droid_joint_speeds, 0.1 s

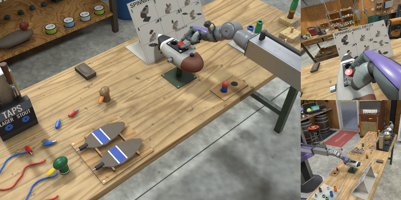R joints -14 93 233 22 -38 38, 895 294 187, 21 73 -64, 96 -29 -1, 3, tips 16 31 122, 15 66 123, 7 32 70, -8 29 64, -17 31 56. Torso joints 585. Base. Camera -121 933 1043, 64 -30 -71, -44 -90 -1

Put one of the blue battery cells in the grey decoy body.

[0.00, -0.02, 0.000, 0.01, 0.02, -0.01, 1.00, -0.012, 0.006, -0.008, 0.000, 0.000, 0.000, 0.001, 0.010, 0.001, 0.000, 0.000, 0.000, 0.000, 0.000, 0.000, 0.000, 0.000, 0.000, 0.00]
